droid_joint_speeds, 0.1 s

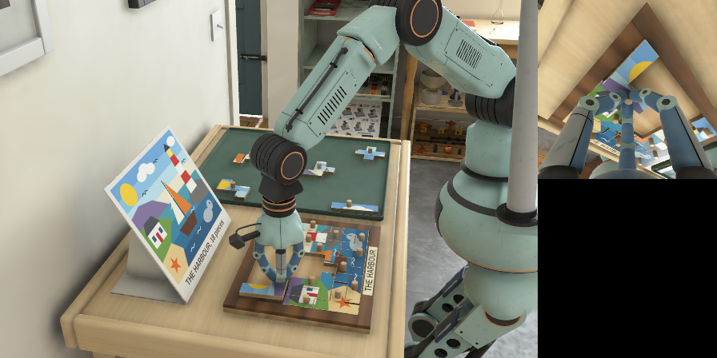R joints -55 45 82 -7 49 125, 317 485 51, -1 0 -100, 42 -91 0, 7, tips 0 -10 146, 11 6 146, -10 6 146. Torso joints 291. Base. Camera 8 1284 729, 33 -81 -48, -93 -38 -1

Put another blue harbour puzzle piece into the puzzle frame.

[-0.01, -0.01, 0.04, -0.04, -0.06, 0.08, 1.00, 0.000, 0.000, 0.000, 0.000, 0.000, 0.000, 0.000, 0.000, 0.000, 0.000, 0.000, 0.000, 0.00]
